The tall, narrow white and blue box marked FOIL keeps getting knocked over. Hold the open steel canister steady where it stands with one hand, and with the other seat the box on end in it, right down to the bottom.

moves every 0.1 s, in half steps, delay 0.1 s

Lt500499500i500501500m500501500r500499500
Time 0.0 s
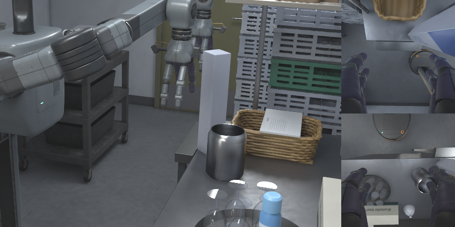C520 R507624622500600500527500596151t522413676i522587676m478587676r478413676e446573534 L531626740500600500473500404151t522588676i522412676m478412676r478588676e439604770

R502504501501498498500 L499498502499502497500t500491500i500509500m500509500r500491500
R504510505501494494500 L496494502496504495500t500495501i500506502m500506502r500494502
R508518507502490485500 L491488504492508491500t500487504i500520505m500520505r500480505
R512528511503486479500 L489484507487514483500t500498499i500503499m500503499r500497499
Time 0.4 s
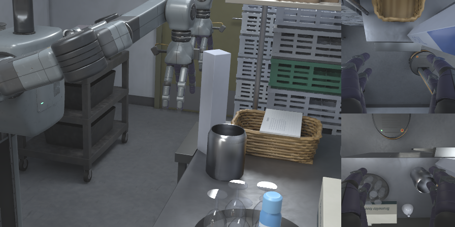C520 R509626623506600501522498597151t522413676i522587676m478587676r478413676e446574533 L530625741504600497470498405140t522580677i522421678m478421678r478579678e433596772

R513536514505482475500 L484478507484516479500t500500499i500499498m500499498r500501498
R516540516507480472500 L485474505482518476500t500503498i500495497m500495497r500505497
R521544516505478471500 L489476503480518475500t500499500i500499500m500499500r500501500
R521546516505478471500e490520473 L491478500480518475500t500487502i500520503m500520503r500480503
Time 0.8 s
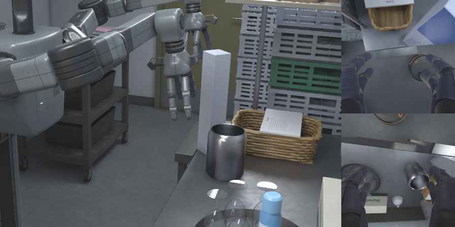C520 R513635627525597507506492599151t522413676i522587676m478587676r478413676e445579528 L528620741519597483457493410137t522578677i522423676m478423676r478577676e415584773

R520546518506478469500e488520472 L494480494482520476500t500498499i500501499m500501499r500499499
R520546518506478469500 L495482488482520476500t500493500i500508501m500508501r500492501
R519546515506478469500 L498484483482518476500t500505499i500490498m500490498r500510498
R522546515506478469500 L500486479481518477500t500504499
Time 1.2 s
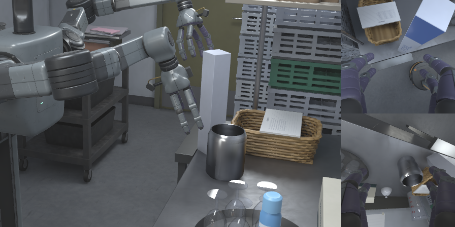C520 R519644631544588516487489598151t522413676i522587676m478587676r478413676e443584522 L527616738533588466442490419122t522572677i522430678m478430678r478570678e404585774

R521546516506478469500 L503490479481520477500
R522546515506478469500 L505494480482520476500
R523546516506478469500 L505498480482518476500i500499499m500499499e479534504
R522546517506478469500 L506500478482518476500e485542505
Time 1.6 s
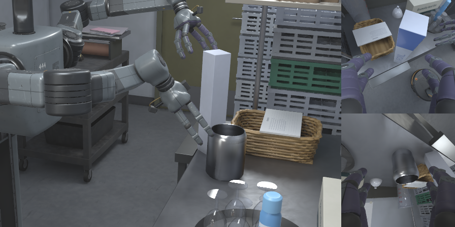C520 R524654636559575528468490594151t522413676i522587676m478587676r478413676e442594518 L528614733541575449429491430134t522576676i522424676m478424676r478576676e398591775

R522546517506478469500 L507500476482520476500e491536504
R525546517506478469500 L508504477482520476500
R526544515508480470500 L509508480482518478500
R524538514506482473500 L508508482486516480500
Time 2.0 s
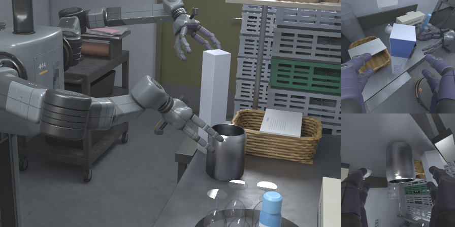C520 R530663640569559542451496587151t522413676i522587676m478587676r478413676e440607515 L530614728545559433418496442134t522577676i522423676m478423676r478576676e397598775

R519530511505486480500 L508506486488512484500
R515518506503490486500 L505506491490508490500
R510508503503494490500 L503504495494504494500
hold
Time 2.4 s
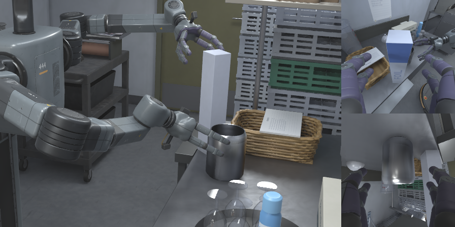C520 R533667643571550549443500582151t522413676i522587676m478587676r478413676e439616515 L532615725545550426414500448134t522577676i522423676m478423676r478576676e397601776

hold
hold
hold
R509508508 L504506489t500494500i500508500m500508500r500494499
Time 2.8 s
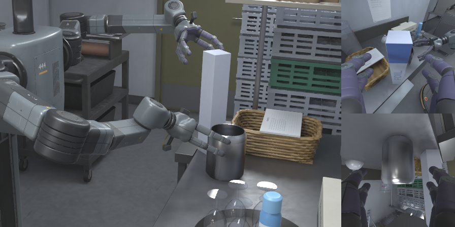C520 R533667642571550549443500582151t522413676i522587676m478587676r478413676e439617515 L532615725545550426414500448134t522577676i522423676m478423676r478576676e397601776

R523516516e519500520 L511514476t500490500i500513500m500513500r500489499
R535522524e526506531 L522522464t500488500i500512500m500512500r500489499
R545528530 L530528455t500492500i500512500m500512500r500488500
R546530533 L530532451500498500500t500495500i500511500m500511500r500488500
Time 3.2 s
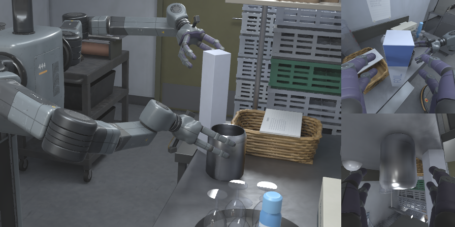C520 R540672648571550549443500582151t522413676i522587676m478587676r478413676e444619521 L536619717545550426414500448109t522565676i522437676m478437676r478564675e401601776

R544530532 L528532451t500496500i500506500m500506500r500494500
R537526528 L522526457t500494500i500504500m500504500r500495500
R531522522 L519520467t500498500
R522514515 L513512477t500496501i500513500m500513500r500486500
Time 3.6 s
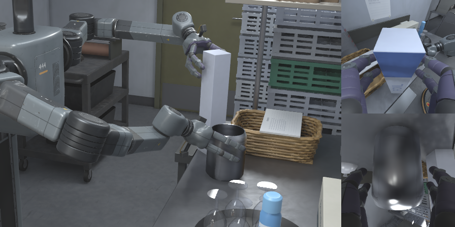C520 R549678654571550549443500582151t522413676i522587676m478587676r478413676e449623530 L542625708545550426415500448096t522559676i522444676m478444676r478556676e407601776

R511508509 L508508486t500499500i500501500m500501500r500499500
Lt500494500i500506500m500506500r500494500
Lt500497500i500495500m500495500r500506500
L498498499r500504500
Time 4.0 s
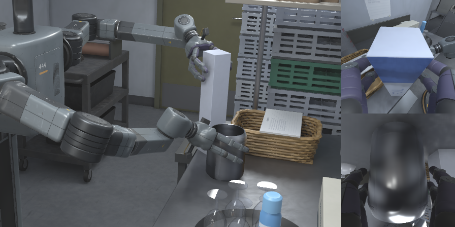C520 R551679655571550549443500582151t522413676i522587676m478587676r478413676e450624532 L543627706545550426415500448086t522555676i522449676m478449676r478551676e409601776

R500500500
Rt500504500i500496500m500496500r500504500 Lt500496500i500505500m500505500r500495500
Rt500505500i500495500m500495500r500505500 L501502498t500495500i500505500m500505500r500495500
L500502496i500505500m500505500r500495500
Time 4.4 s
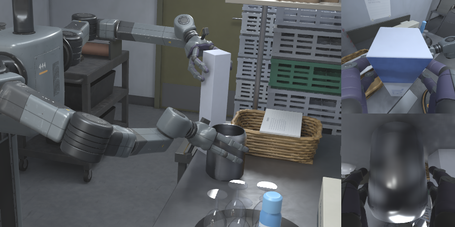C520 R551679655571550549443500582148t522416676i522584676m478584676r478416676e450624532 L543627706545550426415500448083t522552676i522450676m478450676r478551676e409601776

Rt500503500i500496500m500496500r500504500 L500502496t500495500i500505500m500505500r500495500
Rt500503500i500496500m500496500r500504500 Lt500495500i500505500m500505500r500495500
Rt500503500i500496500m500496500r500504500 Lt500495500i500505500m500505500r500495500
Rt500503500i500496500m500496500r500504500 Lt500495500i500505500m500505500r500495500
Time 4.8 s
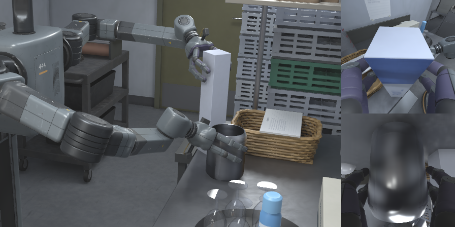C520 R551679655571550549443500582138t522421676i522578676m478578676r478422676e450624532 L543627706545550426415500448073t522546676i522454676m478454676r478546676e409601776

Rt500503500i500496500m500496500r500504500 Lt500499500i500501500m500501500r500499500
Rt500503500i500496500m500496500r500504500 Lt500494499i500510499m500510499r500490499
Rt500503500i500496500m500496500r500504500 Lt500487498i500519497m500519497r500481497
Rt500503500i500496500m500496500r500499500 Lt500483497i500525495m500525495r500475495
Rt500503500i500501500m500501500
Ri500495501m500495501r500506501 L498498499
Rt500509502i500485502m500485502r500517502 L498492499m500524495
Rt500516502i500474502m500473502r500527502 L497482498
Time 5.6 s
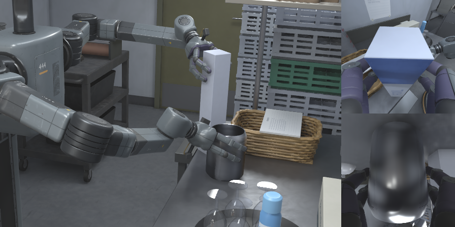C520 R551679655571550549443500582129t522425676i522573676m478574676r478426676e450624532 L543627706545550426415500448068t522544676i522456676m478456676r478543676e409601776

Rt500517502i500474502m500473502r500527502 L492466493
L487450486
Rm500475502 L481432477
L475422472500498500500
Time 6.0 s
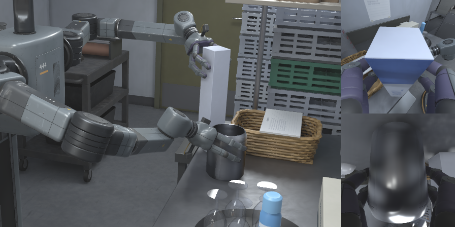C520 R551680655571550549443500582126t522426676i522571677m478572676r478427676e450624532 L541620704545550426415499448068t522544676i522456676m478456676r478544676e408601776

L470416464500496500500
L468414459498494499500
L469412457499494497500
L471412454500494500500e511500501
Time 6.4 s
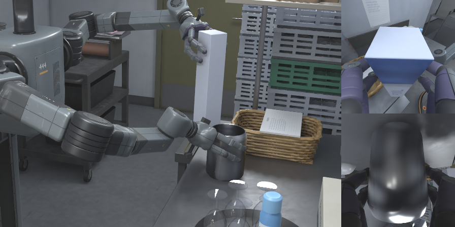C520 R551679655571550549443500582126t522426676i522571677m478572676r478427676e450624532 L536602696548550428417500444068t522544676i522456676m478456676r478544676e407599776

L475414451500492500500
L477416448498494499500
L481420445498494499500
L486422439500492500500
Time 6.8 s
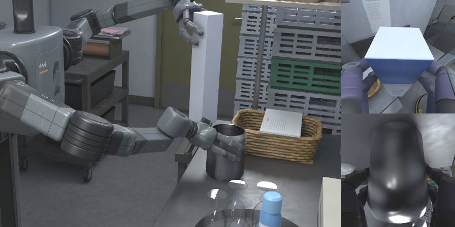C520 R551680655571550549443500582126t522426676i522571677m478572676r478427676e450624532 L531585685552550431420500440068t522544676i522456676m478456676r478544676e414598776

L499428433500490500500
L514438427498490499500
L534460427499488497500
L551482430499488497500
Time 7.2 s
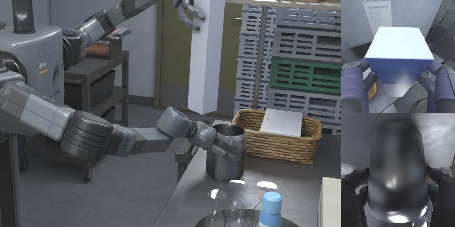C520 R551679655571550549443500582126t522426676i522571677m478572676r478427676e450624532 L532571670557550435425499434068t522544676i522456676m478456676r478544676e435600771

L563506442498488499500
L565524454498488499500
L556532470501492498500
L540530482501494498500
